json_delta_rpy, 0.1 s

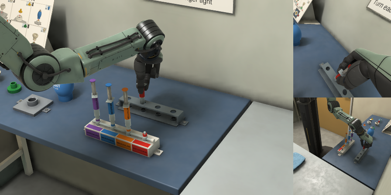R 595 -320 99, -7 13 -99, 99 8 -6, 8, tips 20 41 148, 31 68 150, 8 69 150, -13 49 72. Base. Camera -734 -680 903, 82 21 -52, 22 -97 -5

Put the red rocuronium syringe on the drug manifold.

{"arm": {"position": {"x": -2.7, "y": 1.5, "z": 12.8}, "grip": 0.00}}
